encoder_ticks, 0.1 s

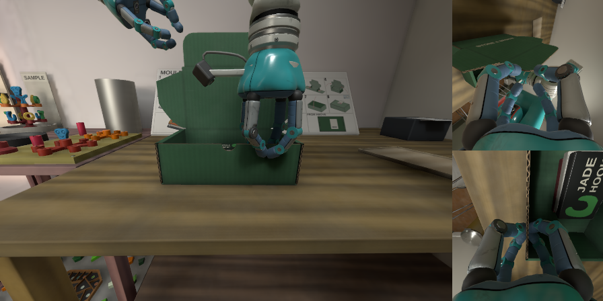R joints 106 40 -86 107 -74 79 -48, 387 -59 58, 0 -1 -100, 71 -71 1, 1, tips 0 -7 119, 7 0 119, 0 7 120, -9 0 120. L joints 111 61 -95 77 -11 64 -20, 526 108 265, -5 -85 -53, 75 -38 54, 28, tips 0 22 122, 22 0 122, 0 -20 122, -22 0 122. Torso joints 389. Base. Head 0 17. Camera 171 0 125, 96 0 -30, 0 -100 0
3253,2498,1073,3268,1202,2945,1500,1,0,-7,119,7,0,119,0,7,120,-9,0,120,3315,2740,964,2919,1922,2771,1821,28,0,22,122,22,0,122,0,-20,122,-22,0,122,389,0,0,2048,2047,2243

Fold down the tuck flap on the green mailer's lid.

3250,2497,1072,3267,1202,2943,1497,0,0,14,100,-25,0,87,0,-26,86,26,0,86,3307,2727,973,2942,1909,2732,1815,9,0,10,117,6,0,114,0,-4,114,-6,0,114,389,0,0,2048,2047,2244
